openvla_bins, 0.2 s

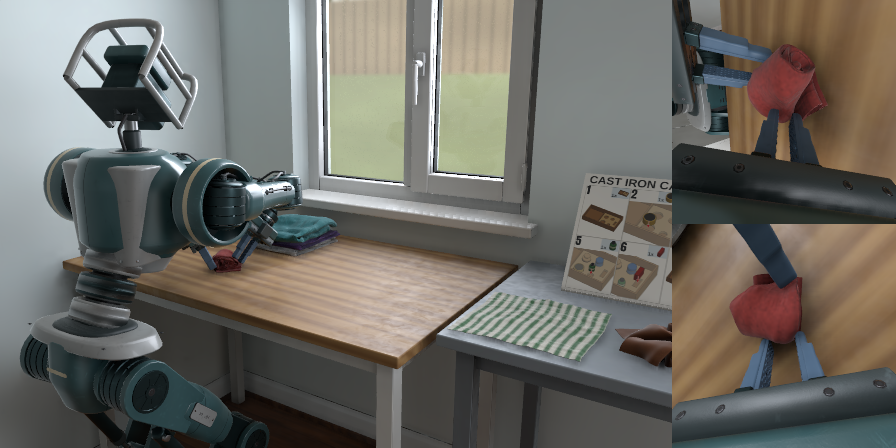R -349 106 1676, 36 79 49, 38 36 -85, 28. L -270 92 1690, -50 82 -29, 54 55 64, 14. Base. Camera 1291, -1 -97 -24

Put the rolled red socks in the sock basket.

128 128 128 128 128 128 64 132 120 130 128 128 128 34 128 128 128
